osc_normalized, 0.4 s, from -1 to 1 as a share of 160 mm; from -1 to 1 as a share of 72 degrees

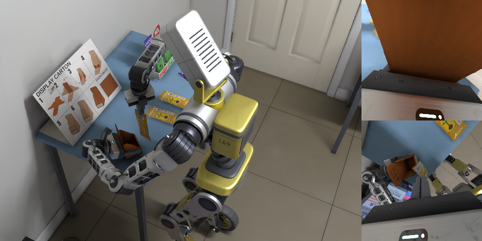R 332 16 995, 0 -1 -100, -62 -79 1, 1. L 356 49 805, -60 -75 -27, -78 62 0, 83. Base. Camera -369 1041 2363, 29 -59 -76, -88 -47 2

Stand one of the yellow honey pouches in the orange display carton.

[-0.005, 0.002, 0.018, 0.000, 0.000, 0.000, 1.00, -0.028, -0.032, -0.001, 0.001, 0.000, 0.072, -0.41, 0.000, 0.000, 0.000]
